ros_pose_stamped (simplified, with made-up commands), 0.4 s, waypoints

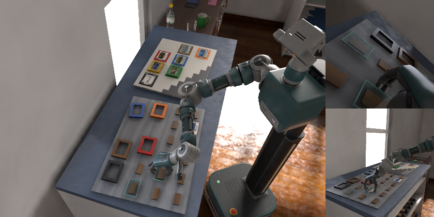R 597 15 25, 2 -2 -100, 84 -54 3, 49, tips 15 14 124, 24 78 125, 6 78 125, -10 41 57, -22 41 52. Base. Camera 792 577 1144, -22 -62 -75, -95 32 1
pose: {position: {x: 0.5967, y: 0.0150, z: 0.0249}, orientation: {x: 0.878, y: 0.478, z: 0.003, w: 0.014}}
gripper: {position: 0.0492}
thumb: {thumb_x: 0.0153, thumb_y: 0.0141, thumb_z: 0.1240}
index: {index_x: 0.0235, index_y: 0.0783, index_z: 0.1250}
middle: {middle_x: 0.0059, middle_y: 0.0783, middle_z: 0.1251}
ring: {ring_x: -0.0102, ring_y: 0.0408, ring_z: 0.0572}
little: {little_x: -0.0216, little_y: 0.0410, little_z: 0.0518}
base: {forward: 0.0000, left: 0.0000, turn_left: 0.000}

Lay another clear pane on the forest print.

pose: {position: {x: 0.5941, y: 0.0054, z: 0.0504}, orientation: {x: 0.878, y: 0.478, z: 0.003, w: 0.014}}
gripper: {position: 0.0348}
thumb: {thumb_x: 0.0160, thumb_y: 0.0283, thumb_z: 0.1223}
index: {index_x: 0.0228, index_y: 0.0716, index_z: 0.1242}
middle: {middle_x: 0.0061, middle_y: 0.0709, middle_z: 0.1234}
ring: {ring_x: -0.0100, ring_y: 0.0432, ring_z: 0.0558}
little: {little_x: -0.0211, little_y: 0.0408, little_z: 0.0519}
base: {forward: 0.0001, left: 0.0001, turn_left: 0.000}
